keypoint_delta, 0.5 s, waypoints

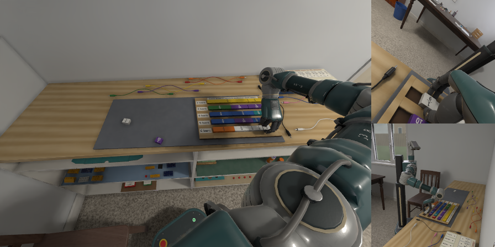R 371 508 374, 1 100 -7, 5 -7 -100, 25, tips 16 27 124, 24 67 126, 6 67 125, -10 43 56, -22 42 51. Base. Head -32 52. Camera 546, 0 79 61, 100 0 0

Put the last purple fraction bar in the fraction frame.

R501482498498500507499499494t499497500i500502500m500502500r500498506l501498505 B500500500
